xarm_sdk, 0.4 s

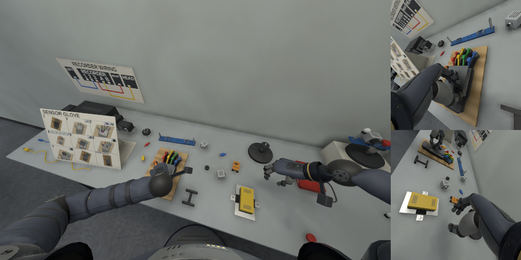R 340 -329 143, 0 0 -100, 64 77 -1, 30, tips 15 24 125, 24 70 125, 7 70 125, -10 40 66, -21 39 60. L 380 139 68, 0 0 -100, -91 -42 0, 19, tips 15 -28 124, 24 -61 126, 6 -63 126, -10 -40 65, -21 -39 59. Base. Head 0 48. Camera 130 0 689, 67 0 -74, 0 -100 0
right.set_servo_cartesian([340.4, -329.1, 143.2, -179.7, 0.0, 139.9])
right.set_gripper_position(267)
right.move_thumb(15.3, 24.4, 124.5)
right.move_index(24.1, 69.6, 125.4)
right.move_middle(6.6, 69.6, 125.4)
right.move_ring(-9.9, 40.3, 65.7)
right.move_little(-21.2, 39.0, 59.8)
left.set_servo_cartesian([380.2, 138.6, 68.3, 179.8, -0.1, -64.9])
left.set_gripper_position(170)
left.move_thumb(14.8, -27.8, 124.5)
left.move_index(24.1, -61.4, 125.8)
left.move_middle(6.1, -62.5, 125.6)
left.move_ring(-9.7, -40.2, 64.9)
left.move_little(-21.1, -39.5, 58.7)
base.move(0.0, 0.0, 0.0)
head.move(0.0, 47.9)

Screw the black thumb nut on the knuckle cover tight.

right.set_servo_cartesian([340.1, -329.1, 143.4, -179.7, 0.0, 139.9])
right.set_gripper_position(269)
right.move_thumb(15.5, 24.0, 124.6)
right.move_index(24.1, 68.8, 125.4)
right.move_ring(-10.0, 40.3, 65.3)
right.move_little(-21.5, 39.7, 59.0)
left.set_servo_cartesian([380.3, 139.1, 68.7, 179.7, 0.2, -104.6])
left.set_gripper_position(23)
left.move_thumb(15.9, -43.7, 120.0)
left.move_index(22.6, -53.5, 122.9)
left.move_middle(6.0, -55.5, 122.5)
left.move_ring(-9.6, -40.1, 60.8)
left.move_little(-20.2, -39.5, 55.1)
